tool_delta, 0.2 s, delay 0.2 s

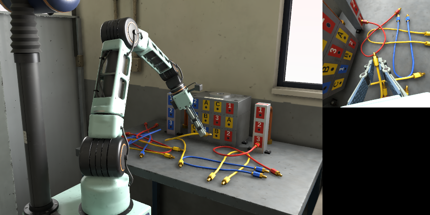R 165 376 1205, 49 87 -6, -13 0 -99, 17. Base. Camera 474, 0 23 97, 100 0 0

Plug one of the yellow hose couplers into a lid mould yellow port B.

R508479517517500469483 B500500500
